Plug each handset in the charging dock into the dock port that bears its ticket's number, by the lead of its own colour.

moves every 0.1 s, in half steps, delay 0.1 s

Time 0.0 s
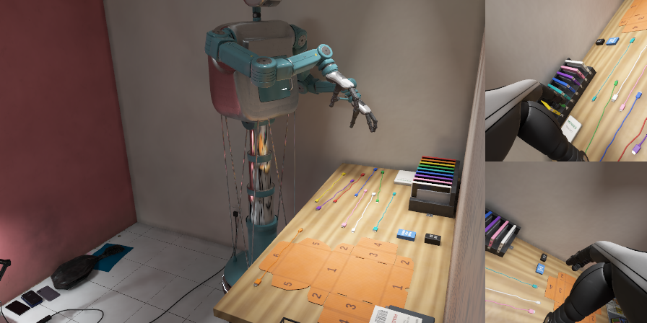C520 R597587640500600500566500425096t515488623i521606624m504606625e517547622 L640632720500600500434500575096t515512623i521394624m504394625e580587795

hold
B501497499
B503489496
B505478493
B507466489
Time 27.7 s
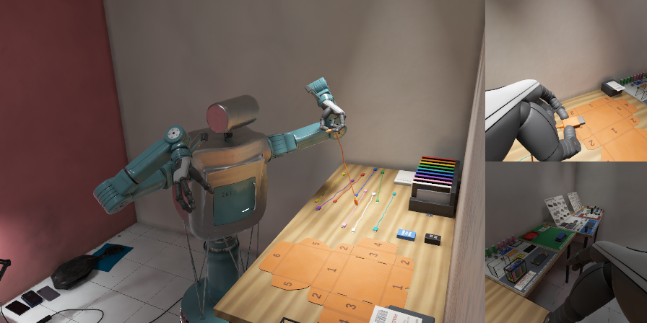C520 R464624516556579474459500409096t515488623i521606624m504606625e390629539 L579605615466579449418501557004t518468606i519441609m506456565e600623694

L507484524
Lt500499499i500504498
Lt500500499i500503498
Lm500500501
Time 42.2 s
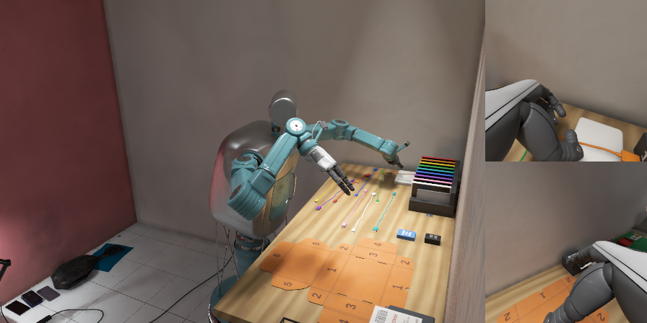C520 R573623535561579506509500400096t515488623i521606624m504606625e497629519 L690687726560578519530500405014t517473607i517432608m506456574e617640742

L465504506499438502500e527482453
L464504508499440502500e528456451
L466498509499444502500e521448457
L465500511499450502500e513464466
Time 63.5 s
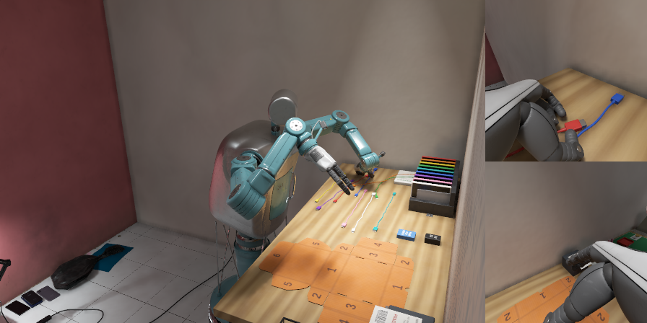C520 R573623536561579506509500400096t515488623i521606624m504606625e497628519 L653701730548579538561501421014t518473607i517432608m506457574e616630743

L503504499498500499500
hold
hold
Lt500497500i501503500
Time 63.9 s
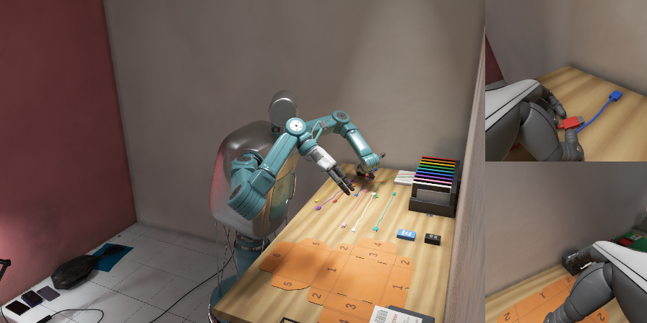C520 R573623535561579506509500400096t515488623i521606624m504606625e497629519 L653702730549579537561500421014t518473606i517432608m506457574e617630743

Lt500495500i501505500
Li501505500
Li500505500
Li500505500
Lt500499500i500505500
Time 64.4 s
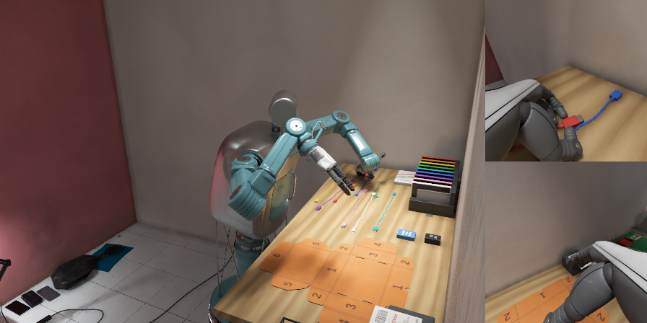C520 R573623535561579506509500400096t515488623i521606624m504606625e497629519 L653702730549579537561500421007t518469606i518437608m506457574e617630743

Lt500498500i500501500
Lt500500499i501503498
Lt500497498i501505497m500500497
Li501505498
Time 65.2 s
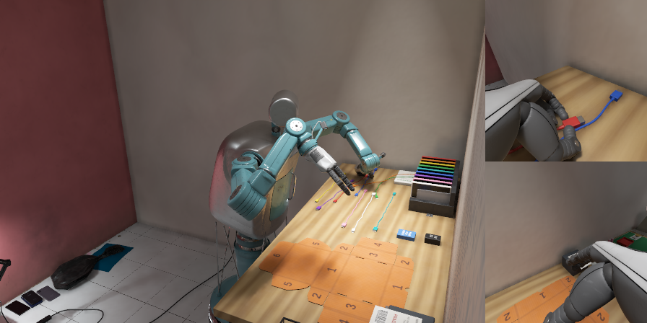C520 R573623535561579506509500400096t515488623i521606624m504606625e497629519 L653702730549579537561500421004t518467606i518440608m506456570e617630743

hold
Lm500500497
L500494504
L499484511
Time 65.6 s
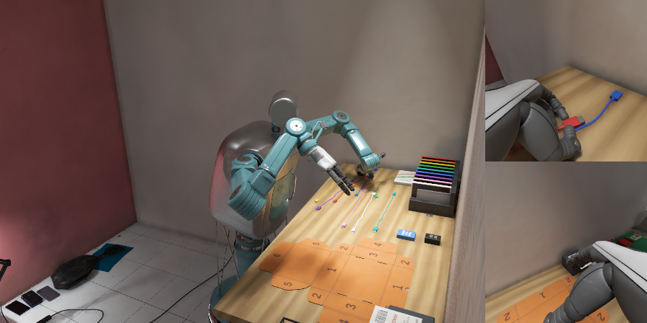C520 R573623535561579506509500400096t515488623i521606624m504606625e497629519 L653702730549579537561500421004t518467606i519441608m506456567e617630743

L492482528m500499498
L487486545e459518551
L484498552
L485508549
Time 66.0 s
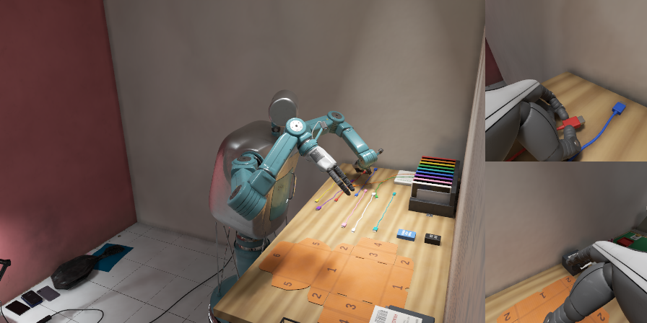C520 R573623536561579506509500400096t515488623i521606624m504606625e497629519 L651699738549579537561500421004t518467606i519441608m506455564e609633752

L492514532
L496516516
L499512506t500499499i500502499
Lt500501500i500499500
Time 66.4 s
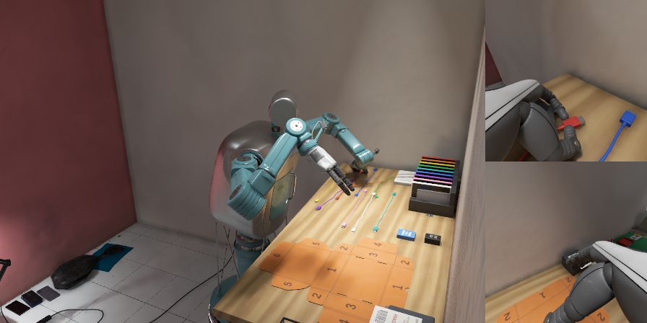C520 R573624535561579506509500400096t515488623i521606624m504606625e497629519 L650702743549579537561500421004t518467606i519441608m506455564e606634755

hold
Lt500502500i500498500
Lt500503500i500498499
Li500498500
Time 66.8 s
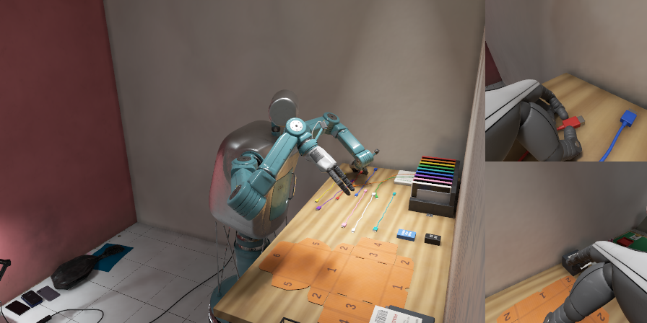C520 R573623535561579506509500400096t515488623i521606624m504606625e497629519 L650702743549579537561500421007t518469606i518438608m506455564e606634755

Li500497500m500500501
Lt499500500m500501505
L496492498t499503500i499495499m500501507
L494482494m500501507
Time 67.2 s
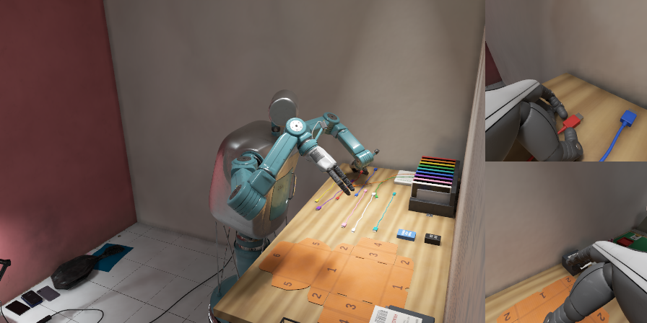C520 R573623535561579506509500400096t515488623i521606624m504606625e497629519 L650702743549579537561500421010t518471606i518436608m506456567e606634755

L487474491m500500505
L482472486m500500503
L480470483e502480501
L480472483m500500501e507470495
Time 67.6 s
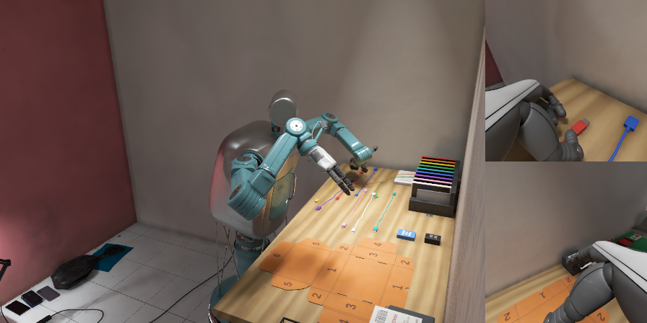C520 R573623535561579506509500400096t515488623i521606624m504606625e497629519 L647696740549579537561500421014t517474606i518432607m506457573e605634756

L486482488e505478496
Le504492497
hold
hold
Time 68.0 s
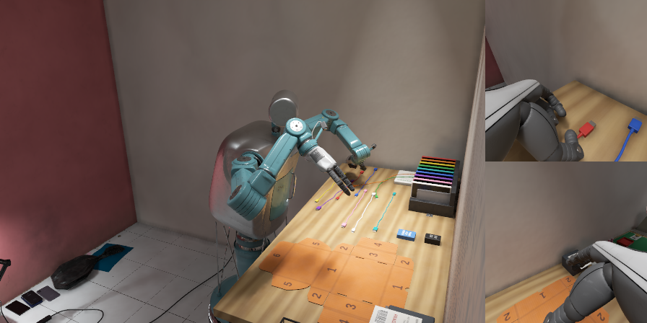C520 R573624535561579506509500400096t515488623i521606624m504606625e497629519 L644693738549579537561500421014t517474606i518432607m506457574e606630755

hold
L510508507500488500500
L518518512500478500500e517500482
L521520511500468500500e525504475
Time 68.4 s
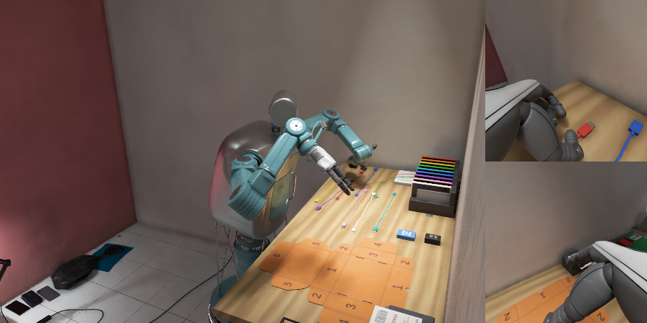C520 R573623535561579506509500400096t515488623i521606624m504606625e498629519 L645694739547579540565500424014t517474606i518432607m506457574e607629755

L515518510500464500500e521510477
L512516507500466500500e521512477
L510516507500472500500
L511520508500482500500
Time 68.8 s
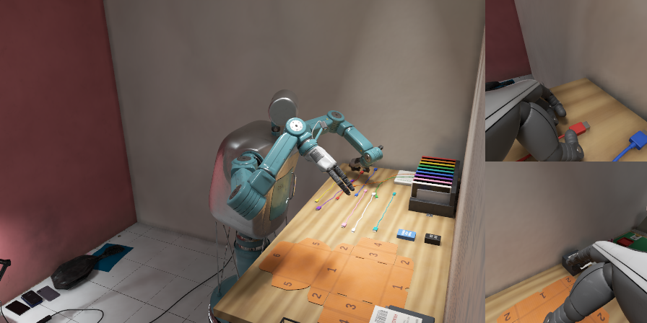C520 R573623535561579506509500400096t515488623i521606624m504606625e497629519 L648698742535579550582500442014t517474606i518432607m506457574e611631750

L512522507500492500500
L506520506
L504512502
L502506501
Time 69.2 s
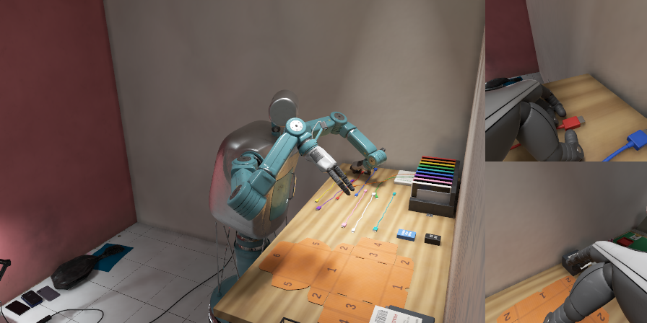C520 R573623535561579506509500400096t515488623i521606624m504606625e497629519 L650702743532579553585501447014t517474606i518432607m506457574e614632746

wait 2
Lt500496501i500504501
hold
Li500505500
Lt499497500i500505500
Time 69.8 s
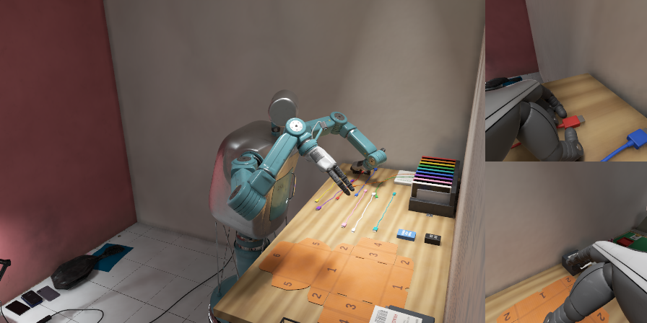C520 R573623535561579506509500400096t515488623i521606624m504606625e497629519 L650703743532579552585500447009t518470607i518435608m506457574e614632746

Li500505500
Lt499498500i500505500
Lt499498500i500505500
Lt499499500i500501500
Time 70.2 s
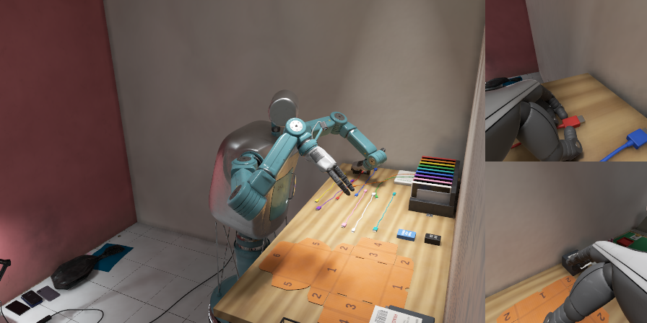C520 R573623535561579506509500400096t515488623i521606624m504606625e497629519 L650703743532579552585500447005t518469607i518440608m506457574e614632746

Lt499499499i500501499m500500499
Lt500498498i501502498m500500497
hold
Lt500497499i501504499m500500497
Lm500500497
hold
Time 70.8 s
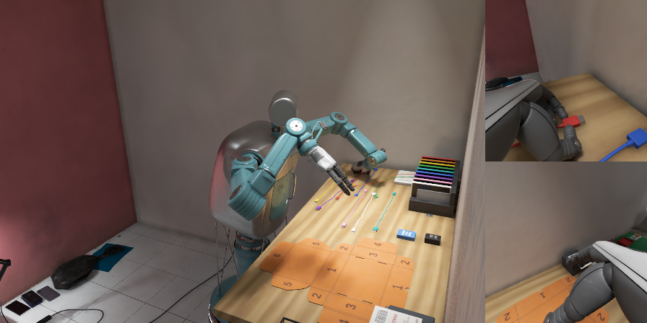C520 R573623535561579506509500400096t515488623i521606624m504606625e497629519 L650703743532579552585500447004t519468606i519440607m506457571e614632746

Lm500500497
L502494501
L505482498m500500497
L513466493500502500500t499499499i500503499
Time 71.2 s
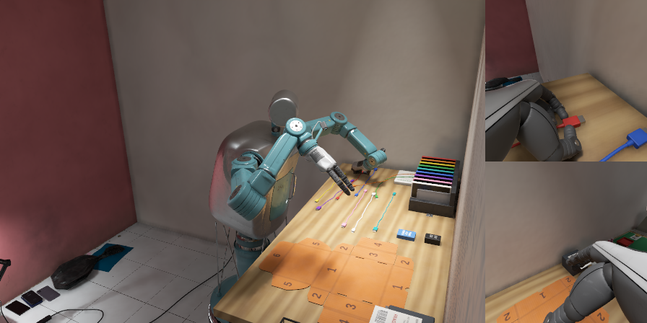C520 R573623535561579506509500400096t515488623i521606624m504606625e497629519 L650702743532579552585500447004t518467606i519440608m506456568e614632746

L519458485500510500500i500502499m500499499
L526458477500522500500
L531466471500536500500m500500501
L536474467500546500500i500503499m500500502
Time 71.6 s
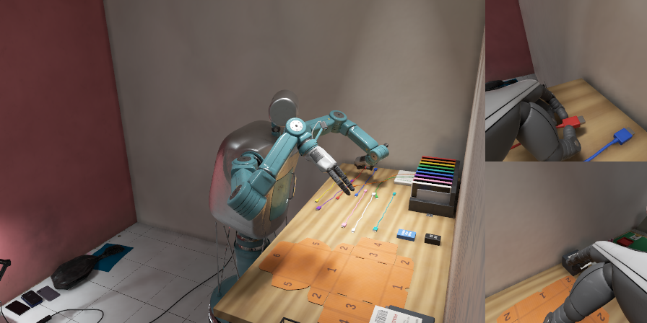C520 R573623535561579506509500400096t515488623i521606624m504606625e497629519 L654695740536579549581500441004t518467606i518440608m506456566e614630746

L538482463500554500500
L540486462501560498500
L538490462501562498500
L538492463500562500500
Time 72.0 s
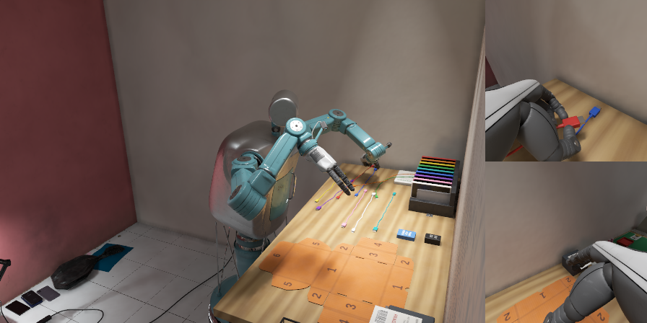C520 R573623535561579506509500400096t515488623i521606624m504606625e497629519 L663690732552579532553500415004t518467606i518440608m506456568e613628747

L535494464500564500500e475516530
L534496466500564500500e466526539
L534498466500564500500
L537498465498564499500t501499500
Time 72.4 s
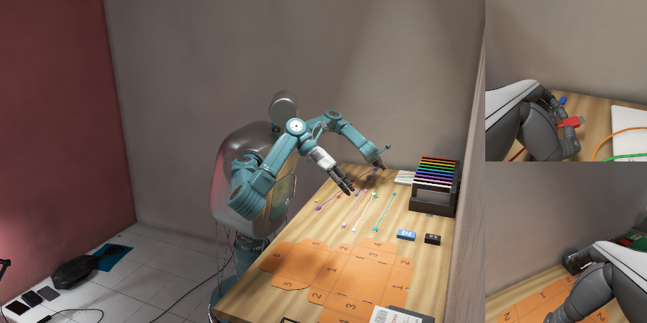C520 R573624535561579506509500400096t515488623i521606624m504606625e498629519 L671689723561579506509501400004t518467606i518440608m506456568e609631753

L538500462498564499500i501504498m500500499
L545500458500558500500t501498500i501505498m500500498
L553502451500546500500t500497499
L562510447498532499500m500500498
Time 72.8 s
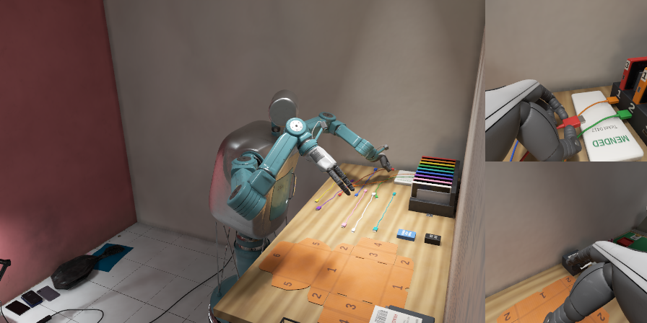C520 R573623535561579506509500400096t515488623i521606624m504606625e497629519 L679688714557579479464501407004t519468607i518441608m507456567e603634758

L564524448
L556534458
L544536469
L530530482
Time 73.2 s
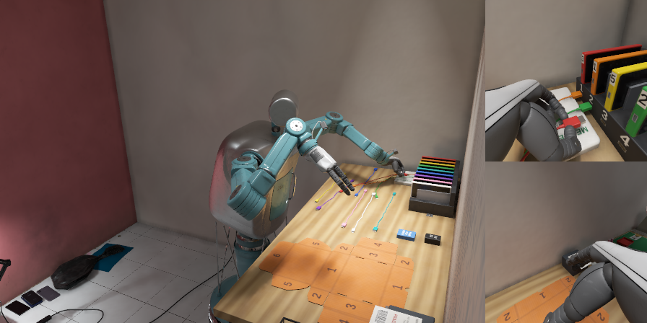C520 R573623535561579506509500400096t515488623i521606624m504606625e497629519 L692693703554579470451500413004t518468607i518441608m507456565e612632749

L519522490t500497499
L509514496500500500500t500498499i501503498m500500501
hold
Lm500500502
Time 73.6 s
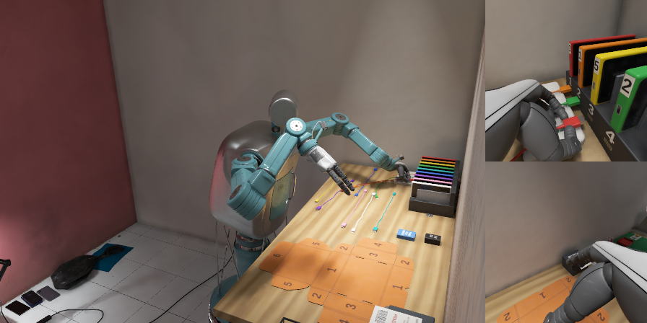C520 R573623535561579506509500400096t515488623i521606624m504606625e497629519 L696698700554579470451500413004t518468607i519441608m507456565e616633744

L500500500i500503499
hold
L505500498
L511502497503500499500
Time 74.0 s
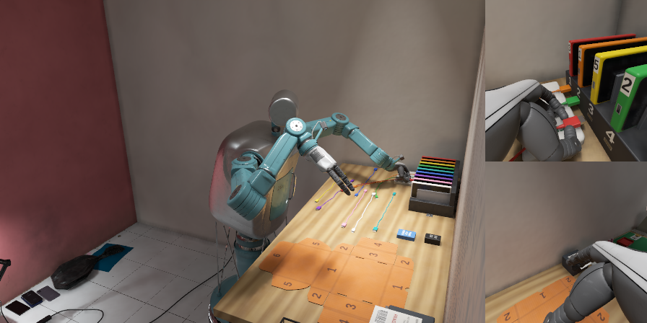C520 R573623535561579506509500400096t515488623i521606624m504606625e497629519 L696698700554579470451500413004t518468607i518440608m507456567e616633744

L512504495
L509502496
L506500497
L504500497
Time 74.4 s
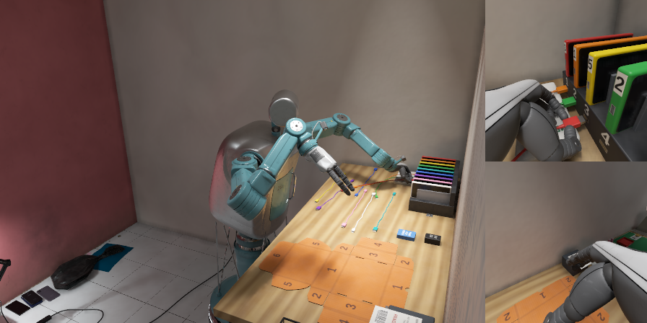C520 R573624535561579506509500400096t515488623i521606624m504606625e497629519 L699698700554579471451501413004t518468607i518441608m507456567e617633742

L504500497e504490493
L505500498e504490493
L505500498e503498495
hold
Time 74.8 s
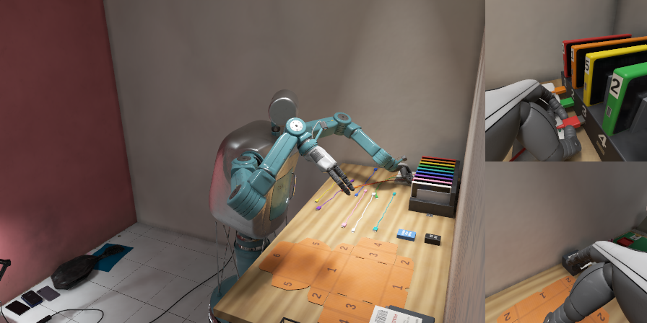C520 R573623535561579506509500400096t515488623i521606624m504606625e497629519 L699698699554579471451501413004t518468607i518440608m507456567e618632741

hold
L501500498
Li501504498
L501500498502498501500t501492497i502509495m500500501
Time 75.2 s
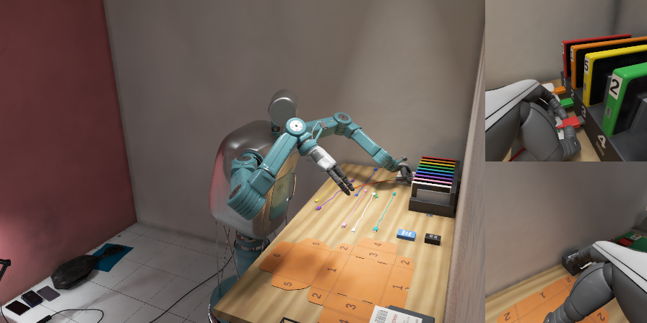C520 R573623535561579506509500400096t515488623i521606624m504606625e497629519 L700698699554579471451501413004t518467606i518440608m507456567e618632740

Lt502483491i504517489
Lt503475484i505524482m500500499
L501500498t504474483i506525481m500500497
L502500496500498500500t503473483
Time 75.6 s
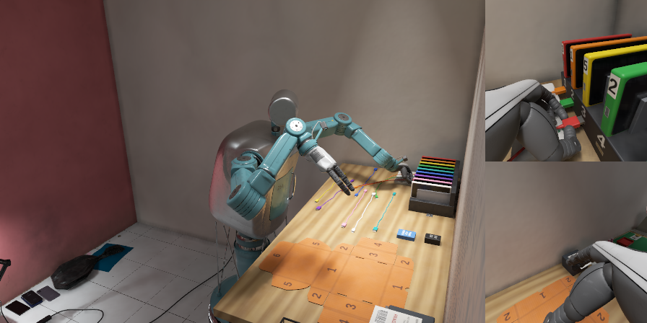C520 R573623535561579506509500400096t515488623i521606624m504606625e497629519 L700698699554579472452502412004t518467606i518441608m507456568e619632740

L505500496500496500500m500500497
L507500495500496500500t503473482m500499498
L509500496500496500500i506525480m500499498
L510500494500496500500
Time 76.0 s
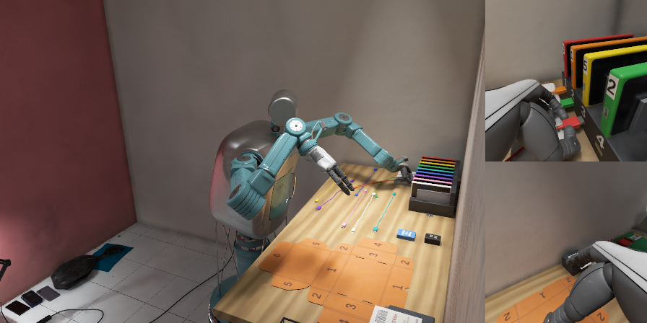C520 R573623535561579506509500400096t515488623i521606624m504606625e497629519 L700698699555579473454502411004t518467607i518441608m507456564e619632739

L510500494500496500500
L513500493
L514500491
L515500492
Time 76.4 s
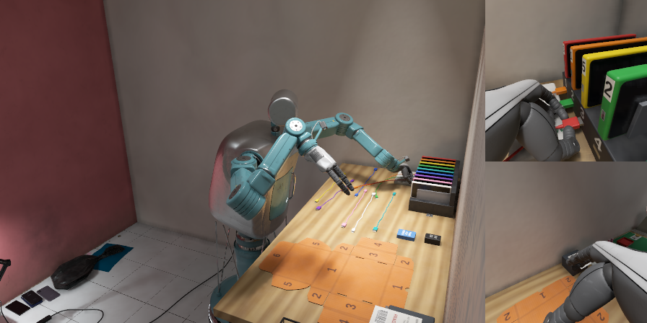C520 R573623535562579506509500400096t515488623i521606624m504606625e497629519 L700698699555579475457502410004t517467607i518441608m507455563e620632737

L516500491
L517500489
hold
L516500491498502499500
